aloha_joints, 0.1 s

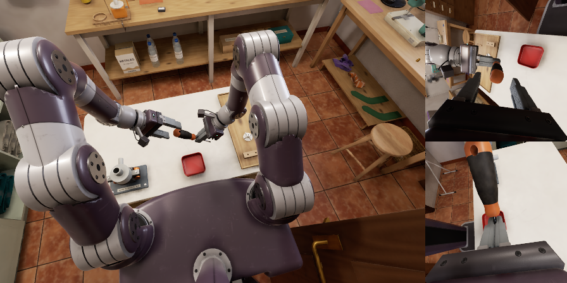R joints 1 49 16 110 83 42 7, 393 -46 220, -1 67 -75, 100 1 -1, 5. L joints 2 33 13 118 72 46 -68, 396 49 323, 1 -68 -73, 0 73 -68, 65. Torso joints 914. Base. Head -13 63. Camera 4 -14 950, 44 -11 -89, -23 -97 0
[0.036, 0.572, 0.221, 2.063, 1.256, 0.799, -1.182, 0.69, 0.017, 0.860, 0.286, 1.921, 1.454, 0.734, 0.123, 0.05, 0.914, 0.000, 0.000, 0.000, -0.235, 1.098]

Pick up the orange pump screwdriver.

[-0.056, 0.649, 0.285, 2.007, 1.418, 0.765, -1.281, 0.69, 0.018, 0.861, 0.285, 1.921, 1.451, 0.736, 0.124, 0.00, 0.914, 0.000, 0.000, 0.000, -0.235, 1.097]
